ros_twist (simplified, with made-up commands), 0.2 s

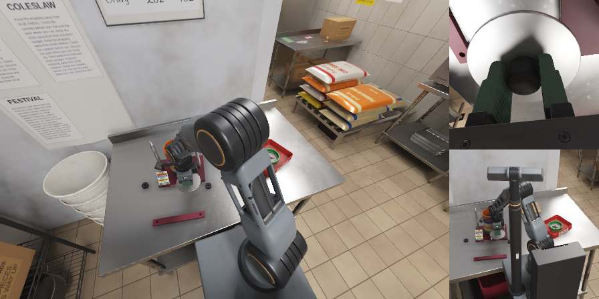R 423 173 131, 0 0 -100, 99 -14 0, 29. Base. Head -18 48. Camera 15 142 747, 63 -21 -75, -31 -95 0

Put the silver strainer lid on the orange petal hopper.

twist: {linear: {x: 0.056, y: 0.005, z: 0.237}, angular: {x: 0.00, y: 0.00, z: 0.00}}
gripper: {position: 0.000}
cmd_vel: {linear: {x: 0.000, y: 0.000}, angular: {z: 0.00}}
head: {pan: 0.00, tilt: 0.00}
